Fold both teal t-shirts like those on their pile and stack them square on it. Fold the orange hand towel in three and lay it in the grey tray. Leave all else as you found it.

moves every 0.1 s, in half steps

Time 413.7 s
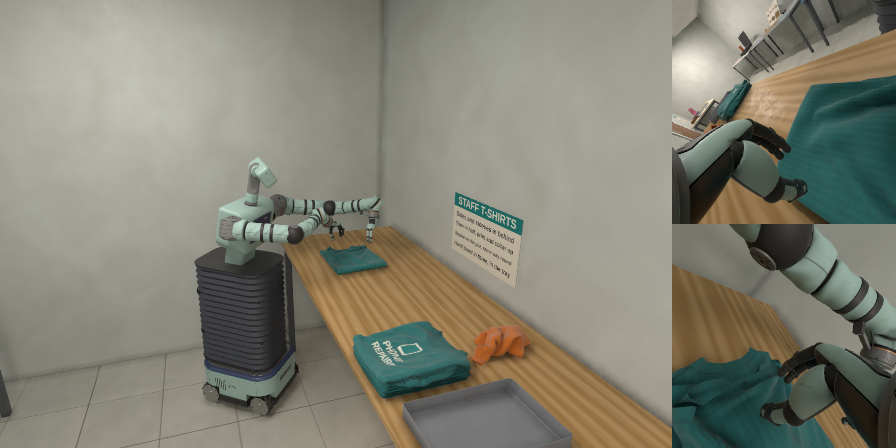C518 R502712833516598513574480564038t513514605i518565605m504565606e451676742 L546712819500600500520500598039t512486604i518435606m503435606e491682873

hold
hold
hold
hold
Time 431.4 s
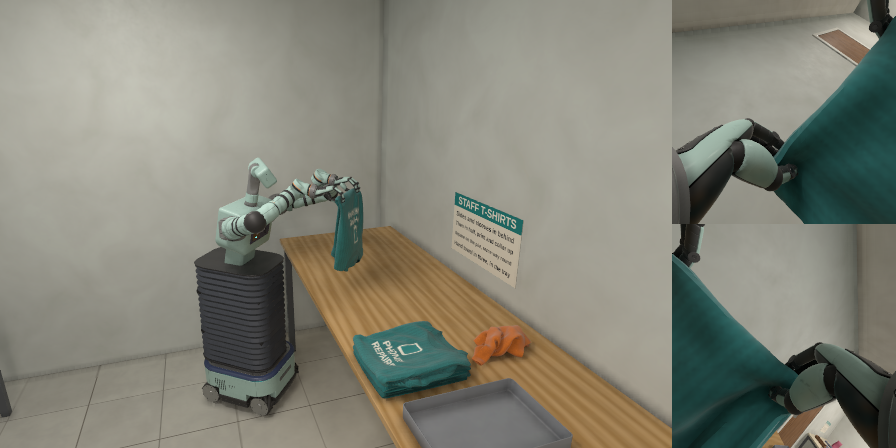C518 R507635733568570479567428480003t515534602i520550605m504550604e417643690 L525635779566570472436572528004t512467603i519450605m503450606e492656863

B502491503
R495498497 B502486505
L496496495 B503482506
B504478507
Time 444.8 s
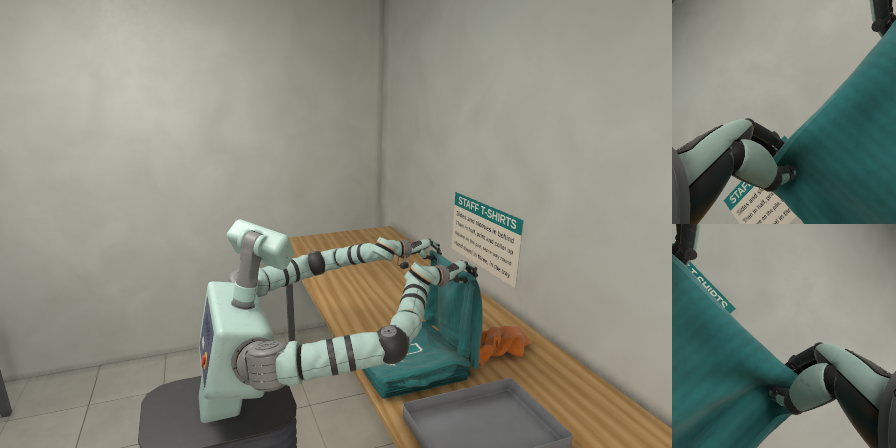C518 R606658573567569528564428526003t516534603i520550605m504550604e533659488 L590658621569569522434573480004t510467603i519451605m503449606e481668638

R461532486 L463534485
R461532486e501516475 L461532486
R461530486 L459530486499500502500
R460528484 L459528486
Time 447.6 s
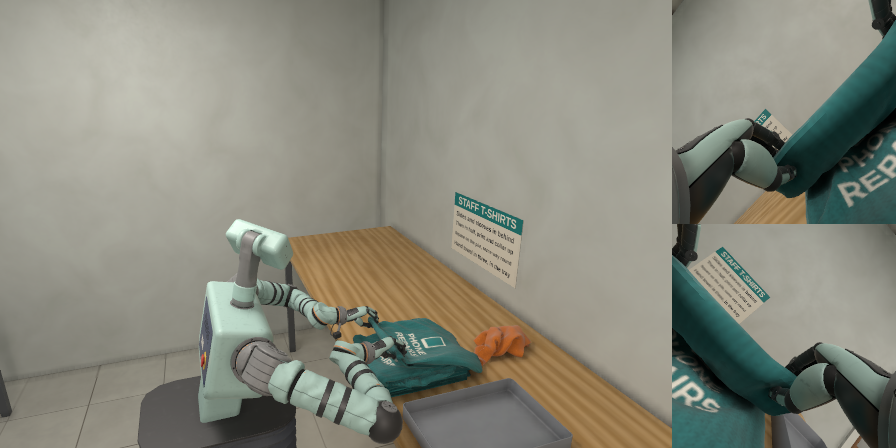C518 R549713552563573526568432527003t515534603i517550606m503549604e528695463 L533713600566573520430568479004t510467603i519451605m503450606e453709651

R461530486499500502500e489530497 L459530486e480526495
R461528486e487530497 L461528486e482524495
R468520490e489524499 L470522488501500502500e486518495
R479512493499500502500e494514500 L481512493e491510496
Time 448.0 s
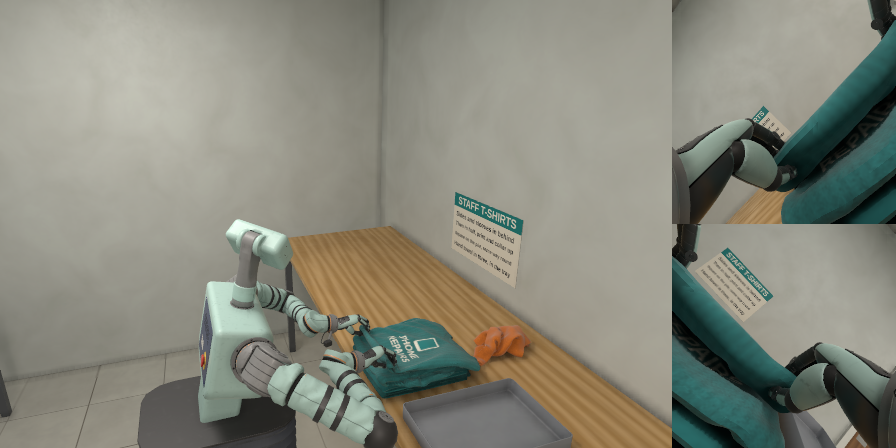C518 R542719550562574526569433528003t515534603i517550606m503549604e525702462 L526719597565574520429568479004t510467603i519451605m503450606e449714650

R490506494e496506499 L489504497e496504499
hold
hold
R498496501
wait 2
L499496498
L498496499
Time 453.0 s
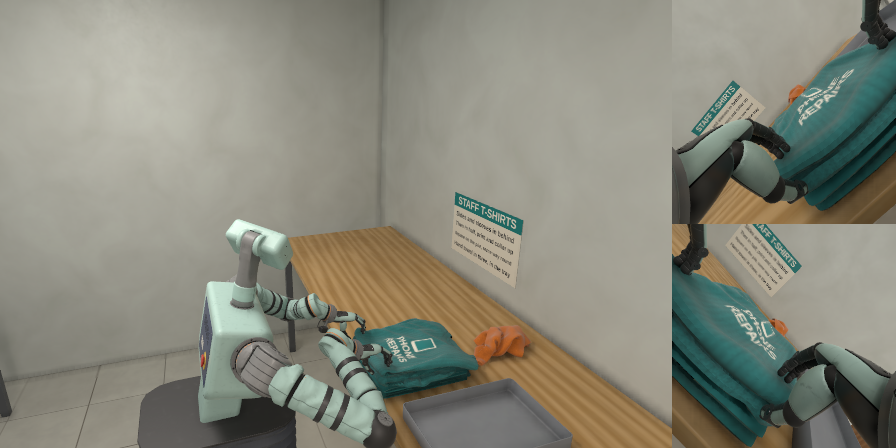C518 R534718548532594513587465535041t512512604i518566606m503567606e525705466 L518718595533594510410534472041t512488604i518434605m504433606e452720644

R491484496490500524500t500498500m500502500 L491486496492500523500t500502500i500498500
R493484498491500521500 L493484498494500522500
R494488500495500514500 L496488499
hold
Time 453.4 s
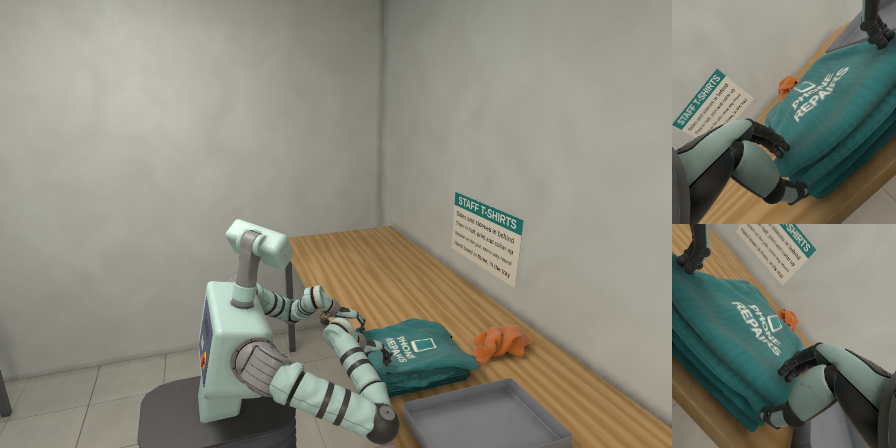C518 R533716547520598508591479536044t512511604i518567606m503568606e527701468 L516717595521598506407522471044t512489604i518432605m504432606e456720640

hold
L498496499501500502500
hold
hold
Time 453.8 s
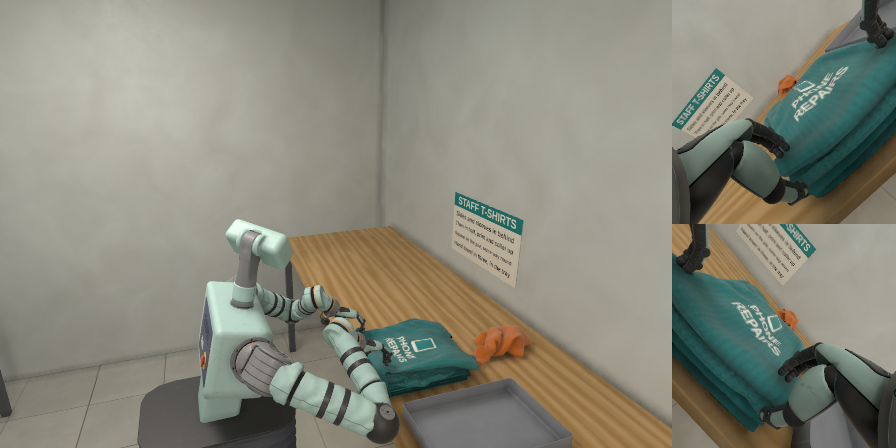C518 R533716547520598508591479536044t512511604i518567606m503568606e527701468 L516717595520598506406521471044t512489604i518432605m504432606e457720640

hold
hold
R497488497496500507500i500501500 L496488499498500509500t500501500m500499500e514476513
R496480495492500517500 L494478502495500518500e529442529
R498470494491500519500 L495468504495500518500e530420540
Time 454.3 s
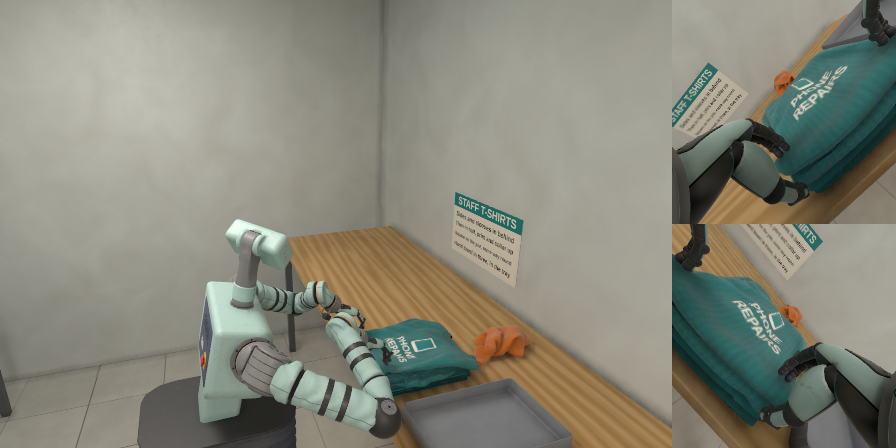C518 R532714546512599505592488537045t512511604i518568606m503568606e529698469 L516714595512599504405512471045t512490604i518432605m504432606e460714643

R500462494492500517500 L495460505494500516500e525412539
R502458491495500514500 L496456507495500514500e515414533
R504458491496500509500 L498458509496500509500e509426526
R506458492498500507500 L500458508498500507500e504436522
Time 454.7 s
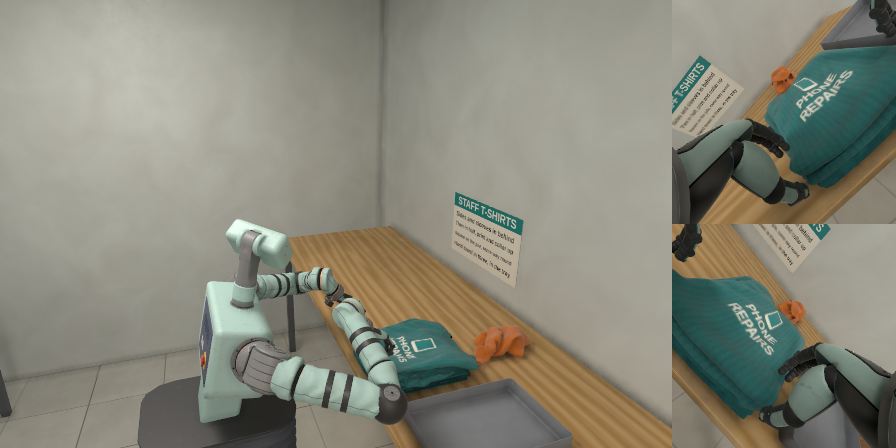C518 R533706545503600501593497537045t512511604i518568606m503568606e531687468 L515706597504600501404504471045t512490604i518432605m504432606e463694651

R509460493 L503458512497500505500e502444516
R510460493499500502500 L505458511499500502500e501458510
R510462493 L505464511501500502500e503474503
R509468495 L505470509
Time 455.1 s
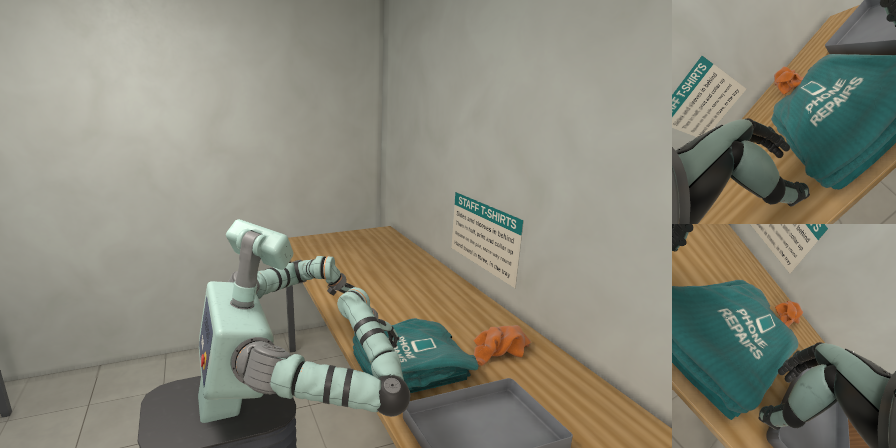C518 R536697543501600500593499537045t512511604i518568606m503568606e532680467 L517698600501600500404501470045t512490604i518432605m504432606e464684654

R505480496 L502480506
R501490498 L501488502
hold
hold
hold
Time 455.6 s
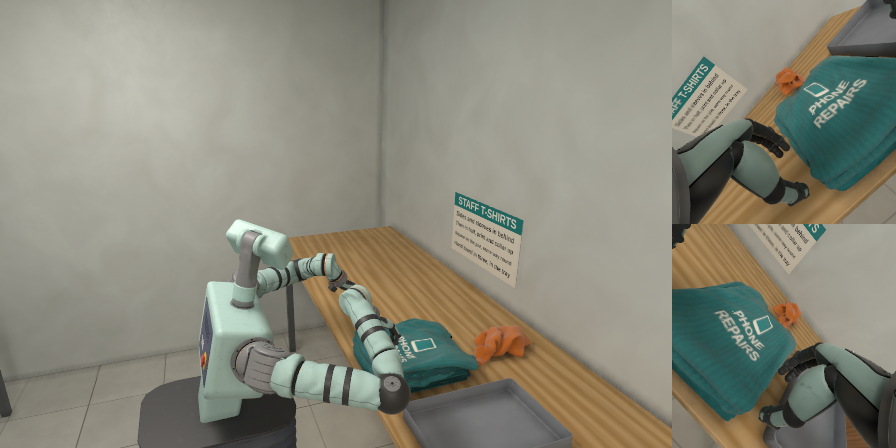C518 R537696543501600500593500537045t512511604i518568606m503568606e532679467 L517696600501600500404501471045t512490604i518432605m504432606e464682654

B506503499
B517507498
B529512497
B539516496
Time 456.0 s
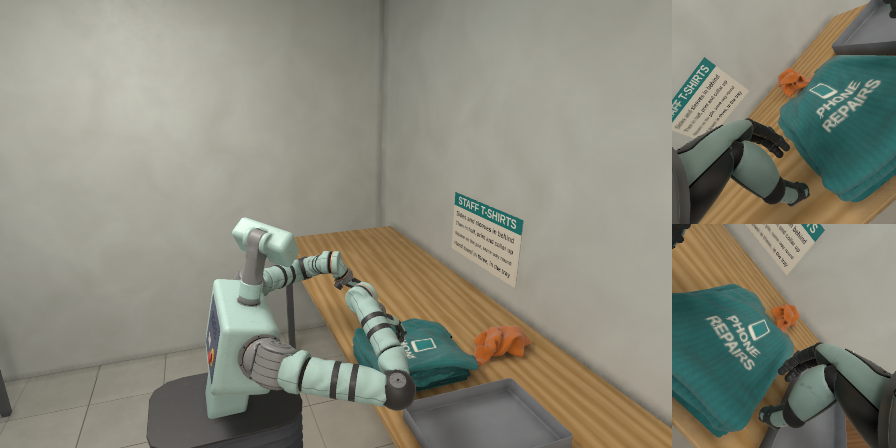C518 R544696548501600500593499537045t512511604i518568606m503568606e538679471 L525696605501600501404501471045t512490604i518432605m504432606e470683659

B547519495
B553521494
B556522494
B555522494
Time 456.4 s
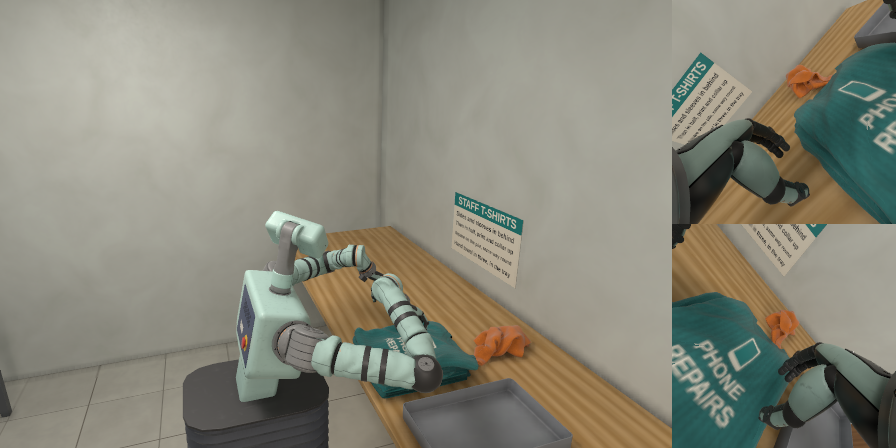C518 R564696563500600500594500535045t512511604i518568606m503568606e555679485 L546696621501600500404501473045t512490604i518432605m504432606e491682674

B551521495
B546519495
B539516496
L495494495500500500500 B528512497
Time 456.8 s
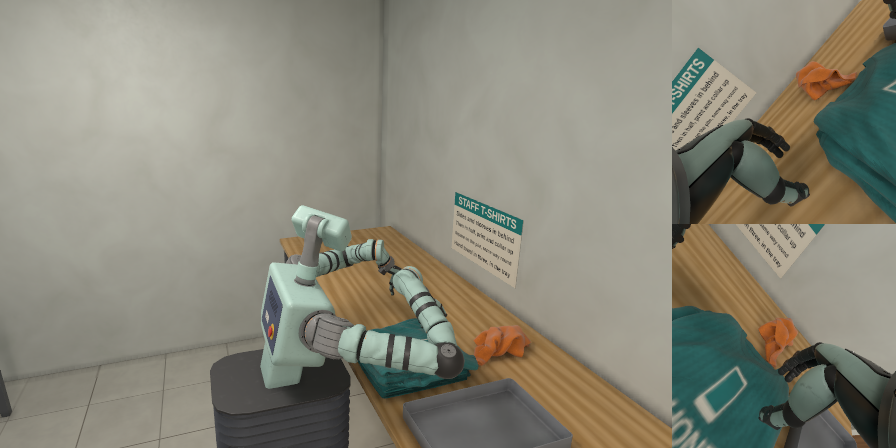C518 R580696575500600500594500534045t512511604i518568606m503568606e571678498 L563696633500600500403500474045t512490604i518432605m504432606e510682688

B516507498
hold
hold
hold
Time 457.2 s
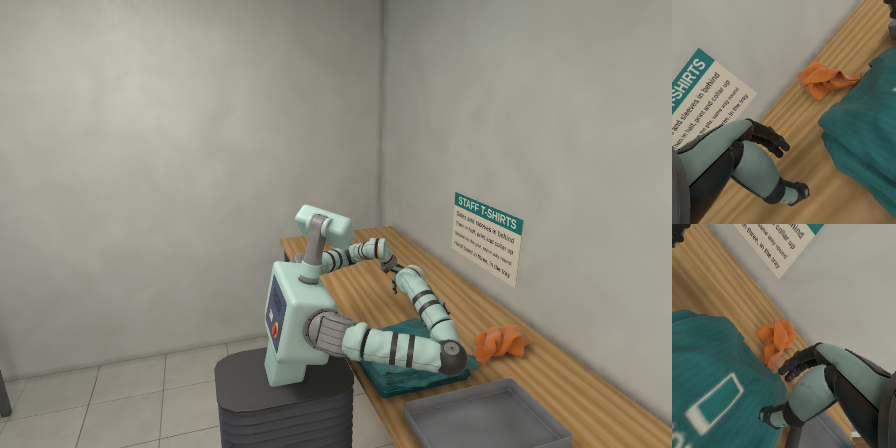C518 R581696576501600500594499534045t512511604i518568606m503568606e574678500 L564695634501600500403501475045t512490604i518432605m504432606e514681691

hold
hold
hold
hold
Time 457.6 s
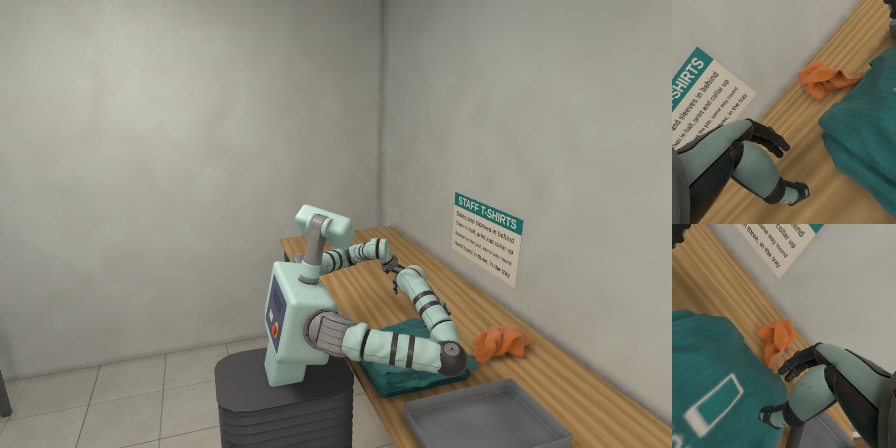C518 R582696577500600500594500534045t512511604i518568606m503568606e574679500 L565696634500600500403500474045t512490604i518432605m504432606e514682690

hold
Re499492496
Re498460484
Re496432476
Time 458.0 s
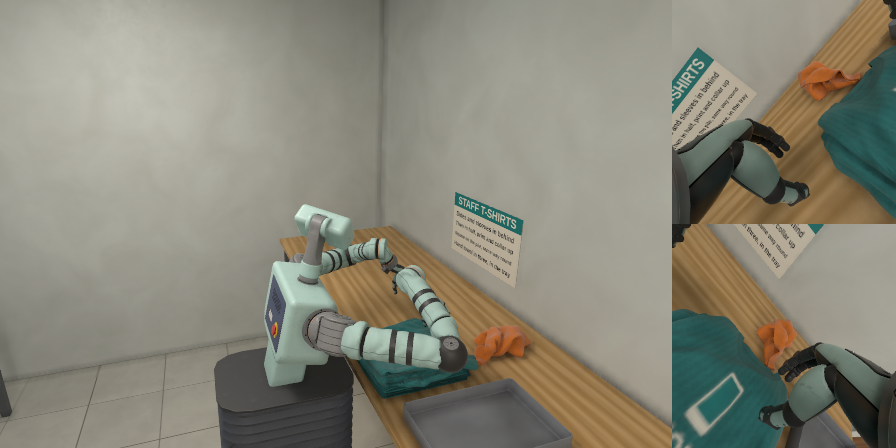C518 R582696576501600500594499533045t512511604i518568606m503568606e574674499 L565696634500600500403500475045t512490604i518432605m504432606e513682690

Re491422475
Re486420481
Re482418488
Re479420493
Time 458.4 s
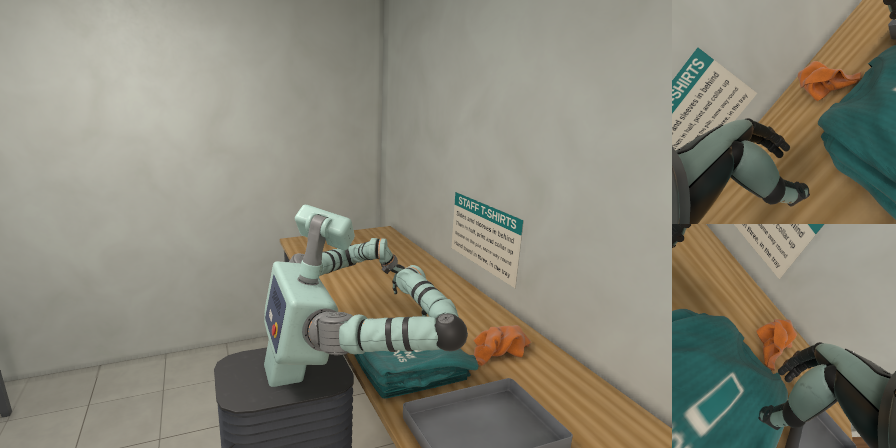C518 R582696576501600500594499533045t512511604i518568606m503568606e571655495 L565696634500600500403500474045t512490604i518432605m504432606e514682691

Re477424498 Le500506500
Re476430504
Re484456502
hold
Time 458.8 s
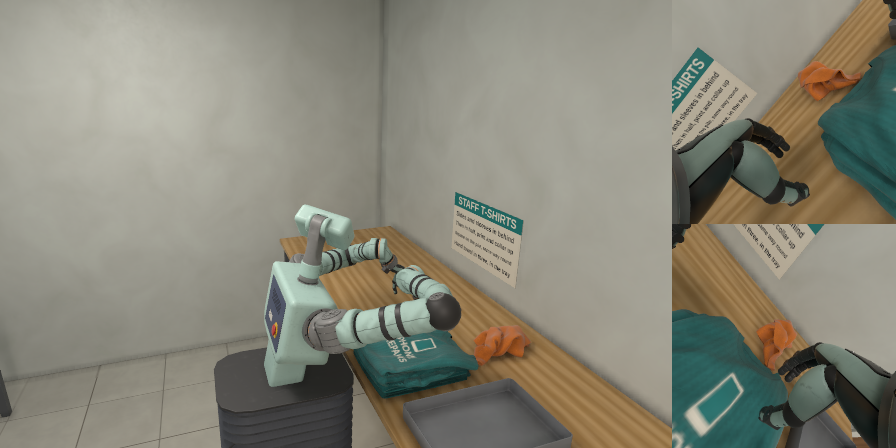C518 R582696576501600500594499534045t512511604i518568606m503568606e566641494 L565696634500600500403500475045t512490604i518432605m504432606e514682691

hold
hold
hold
Le499494502
Le489462513
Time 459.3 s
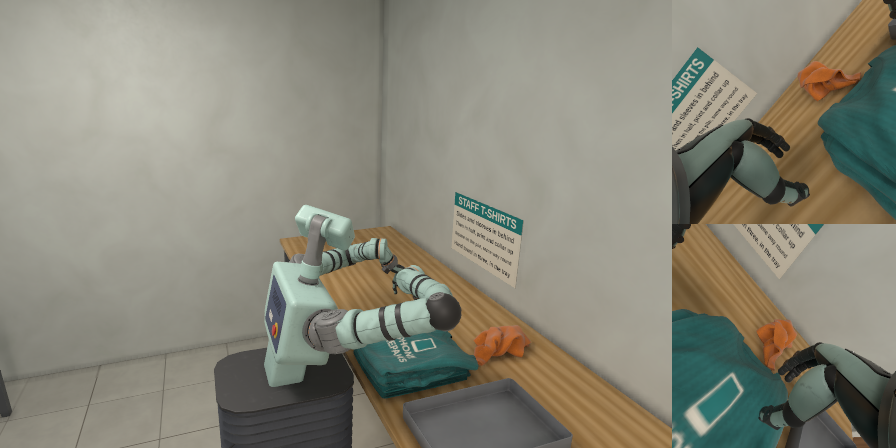C518 R582696576501600500594499534045t512511604i518568606m503568606e566641494 L565696634500600500403500474045t512490604i518432605m504432606e513681691

Le482434517
L498496499e478424517
Le478422510
Le479424506
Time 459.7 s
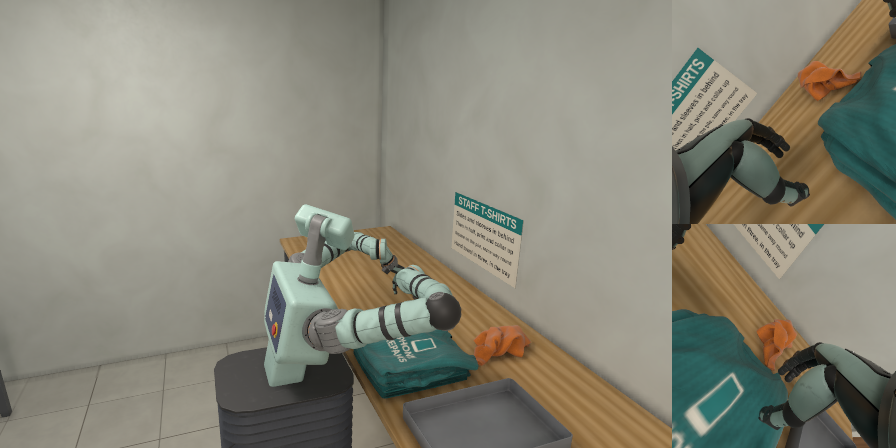C518 R582696576501600500594499534045t512511604i518568606m503568606e566640494 L565696634501600501403501474045t512490604i518432605m504432606e509664694

Le481428499
Le483430492
Le486450495
hold
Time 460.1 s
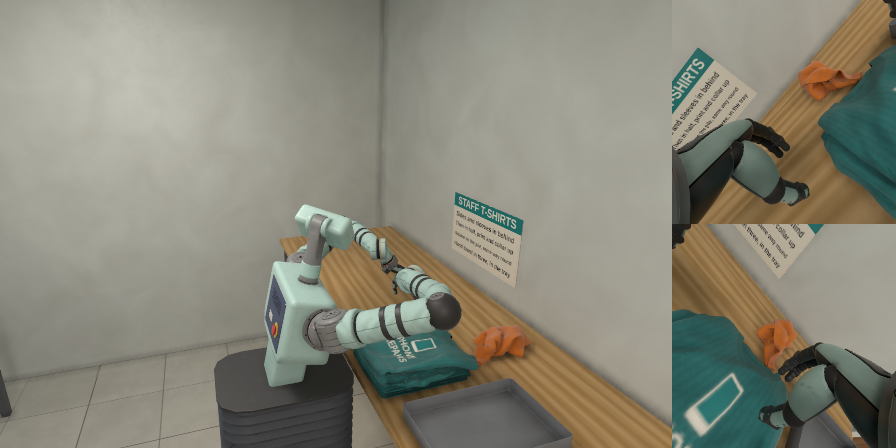C518 R582696576501600500594499534045t512511604i518568606m503568606e566640494 L565696634501600500403501474045t512490604i518432605m504432606e505649694

hold
hold
R509498502500492500500 L505498505500502500500i500499500
R521498502500484500500 L511498509501504498500
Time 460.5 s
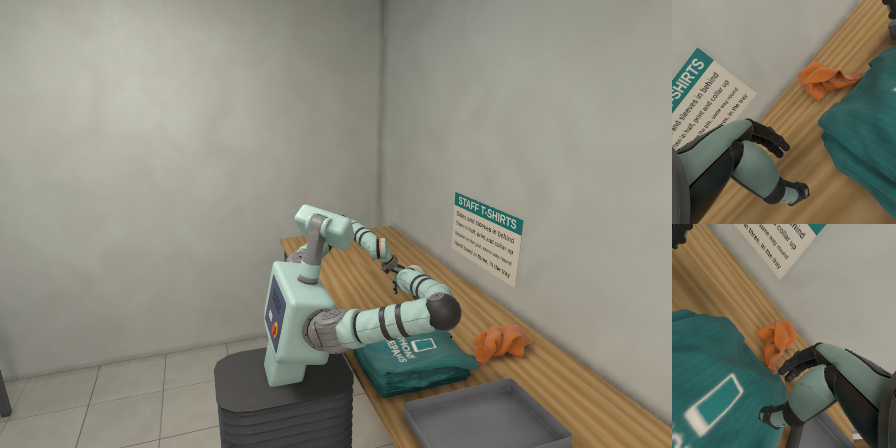C518 R583696577501600500593500536045t512511604i518568606m503568606e566641494 L565696635501600500403501475045t512490604i518432605m504432606e504649694

R532498502499476498500 L520496513501508496500
R540498503501470498500 L527496515500510494500
R545498504501466498500 L528498519500510494500
R545498504501466496500 L530498517502510493500t500501500m500499500
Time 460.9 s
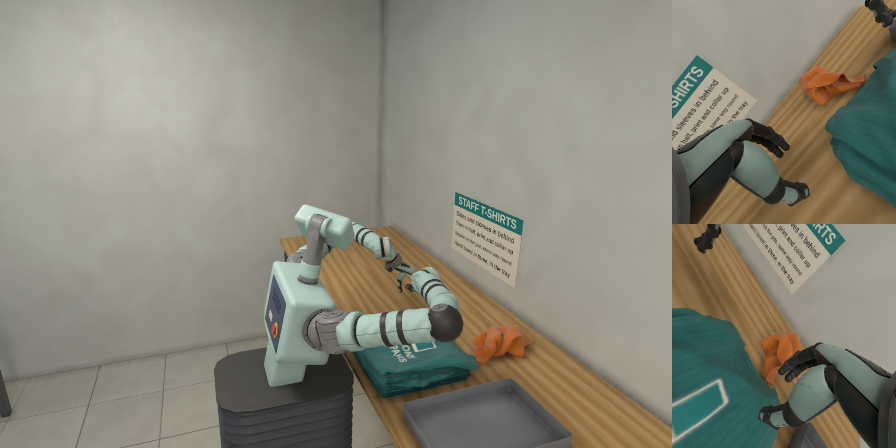C518 R591696578501600500583499555045t512511604i518568606m503568606e567647490 L571696638504600501402504482046t512490604i518431605m504432606e503653696

R540500503501466496500 L531496514502510493500
R538500502501466496500i500499500 L531496514500512494500i500499500
R538500504501466496500 L530498512500512492500
R537500504501466496500 L530498512500512492500
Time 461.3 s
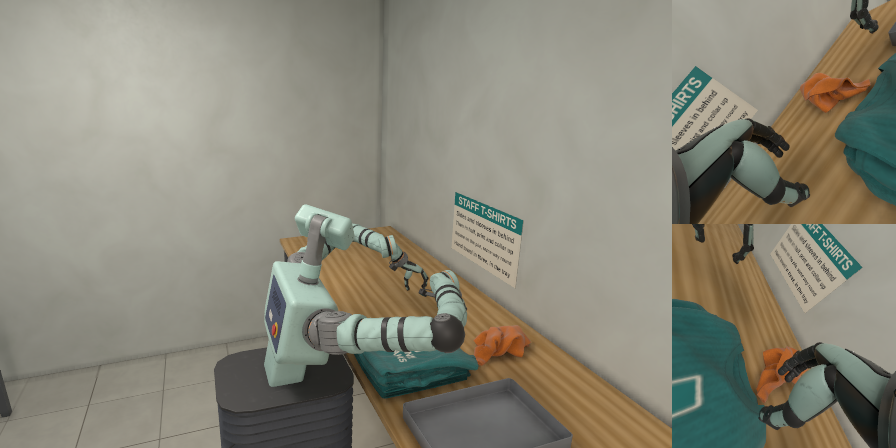C518 R601697579504600501566497575045t512511604i518568606m503568606e568652488 L579696642509600501401509491047t512491604i518431605m504431606e503656697

R534502503500466494500 L533498514500512494500
R532502504500466494500 L534496511500512494500t500501500m500499500
R532502504501468496500 L534496509500512492500
R530502504503468495500 L532498512500512492500i500499500
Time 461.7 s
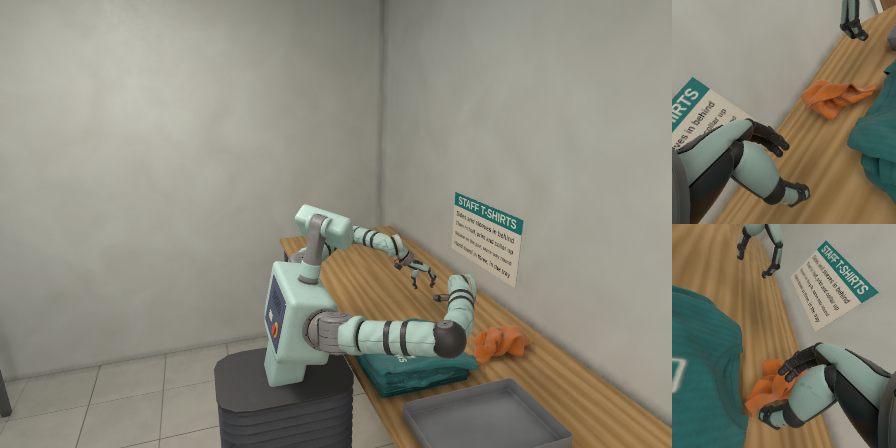C518 R609698580507600502544495590044t512511604i518568606m503568606e569658489 L587696644514599500401514500048t512491604i518430605m504430606e504660697

R526504503503466495500 L532498512500512492500
R526506503502466493500 L534498509500512492500m500499500
R526512503502466493500 L535498507500512492500
R523516502503466495500 L537500506500512492500t501501500i500499500
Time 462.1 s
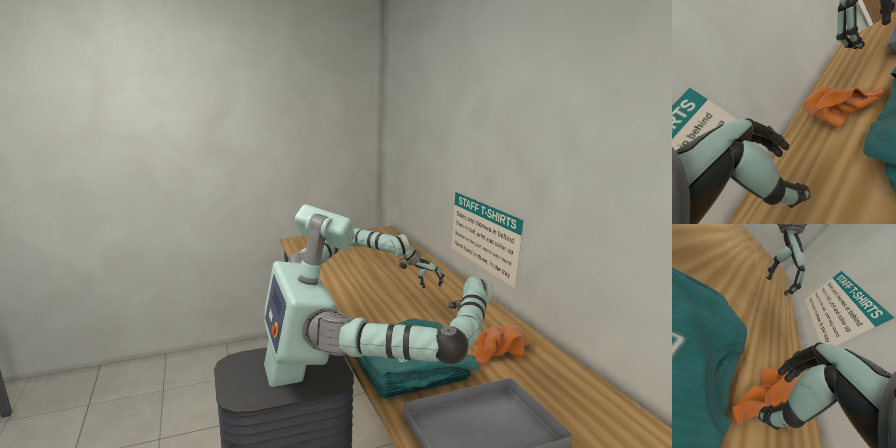C518 R616700581510599506519492598044t512511604i518568606m503568606e572664492 L595696647519598498402519510049t512491604i518430605m504429606e506663696

R521522502503468495500 L538500504498512492500
R522528504504468493500 L538502502498512492500m500499500
R519532503504468493500 L537504498500514492500t500501500
R519534501502468493500 L539502498499514490500t500501500i500499500
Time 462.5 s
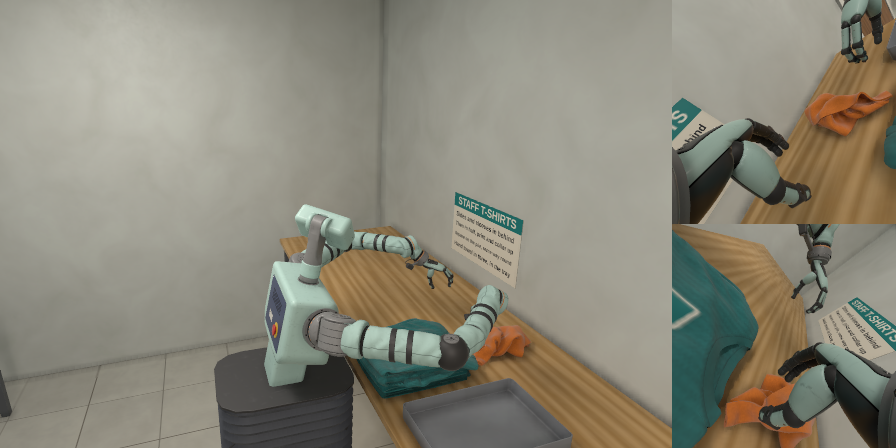C518 R621707582511599512493489599044t512511604i518568606m503568606e574672498 L605697647524597495405524519051t513492604i518429605m504429606e509667694

R519536503504468493500 L541502497497514490500
R515538502505470495500 L539502498498512492500
R509530502503476495500 L529502498498510494500
R504518501503484497500 L518500497498506494500
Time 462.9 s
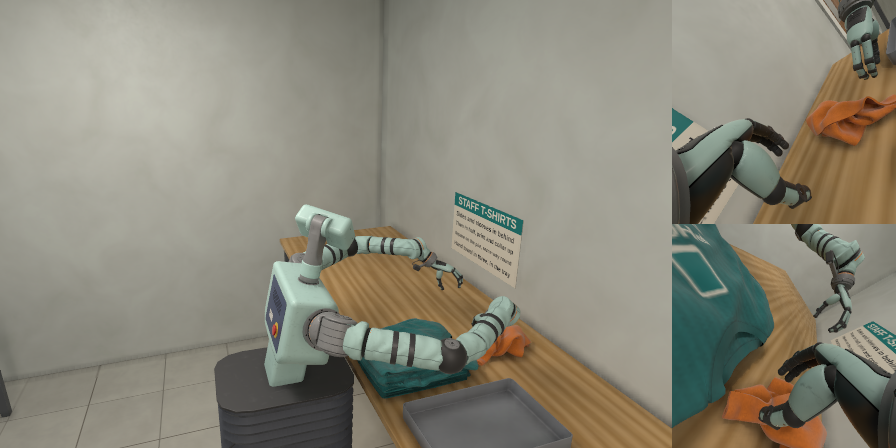C518 R625715583512598518471486595044t512511604i518568606m503568606e575680505 L613699647528596491409529528052t513493604i518428605m504428605e514671691

R500506500501492498500
hold
R496496499
hold
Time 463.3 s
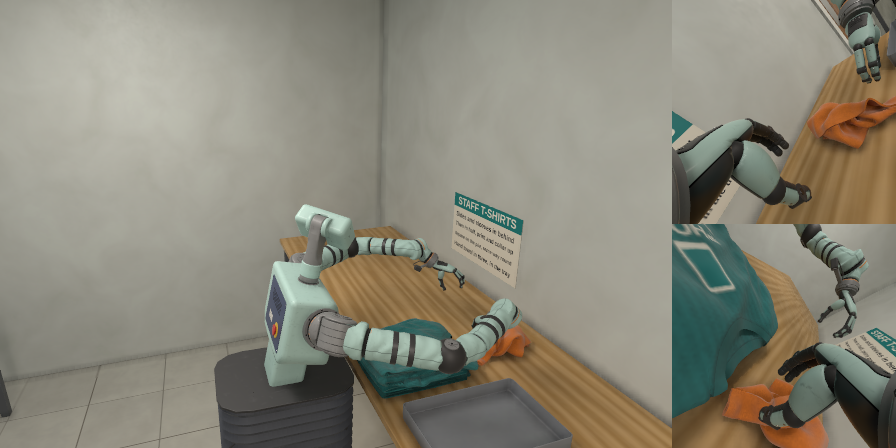C518 R625716583512598519467486593044t512511604i518568606m503568606e575681506 L614699647529595490409531529052t513493604i518428605m504428605e515672691

Rt500501500i500499500m500499500
R499504498502498501500
R501512498504492501500t500503500i500498500m500497500
R503520497507488502500t501506499i500496499m500498499
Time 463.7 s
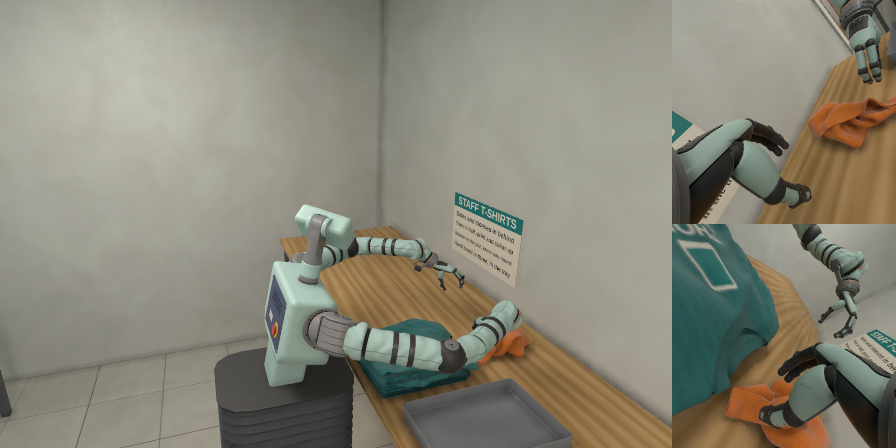C518 R626718583511597521465484592042t512512604i518567606m503567606e575682507 L614699647529595490409531528052t513493604i518428605m504428605e515672691

R506526498509486504500t500502500i500498500m500498500
R504528499507486502500t500504500i500497500m500498500
R501528498507488502500t501509499i500494499m500496499
R501528498507490502500t500501500i500498500m500499500e499526542
